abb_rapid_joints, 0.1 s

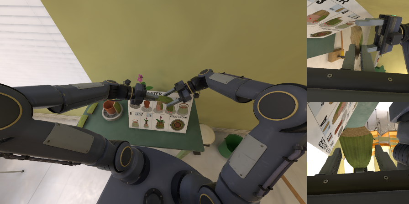R joints -27 39 -10 87 43 77 64, 405 81 285, -41 71 -57, -86 -50 0, 63. L joints 11 -7 -5 131 59 52 -27, 371 141 315, 45 -78 -44, 23 -37 90, 10. Torso joints 530. Base. Camera 42 27 736, 57 21 -80, 35 -94 0
T_ROB_R: MoveAbsJ [-27.3,39.0,-10.5,87.1,42.9,77.1,64.1], vmax, fine, tool0;
T_ROB_R: g_MoveTo 63.0;
T_ROB_L: MoveAbsJ [11.1,-7.2,-4.7,131.0,58.5,52.4,-27.3], vmax, fine, tool0;
T_ROB_L: g_MoveTo 10.1;
Set_torso [530.5];
Set_base [0.0,0.0,0.0];

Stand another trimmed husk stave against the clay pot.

T_ROB_R: MoveAbsJ [-27.2,38.7,-11.0,86.7,42.9,78.0,64.1], vmax, fine, tool0;
T_ROB_L: MoveAbsJ [11.4,-7.7,-5.0,130.9,58.0,53.1,-27.0], vmax, fine, tool0;
T_ROB_L: g_MoveTo 0.0;
Set_base [0.0,-0.1,0.0];
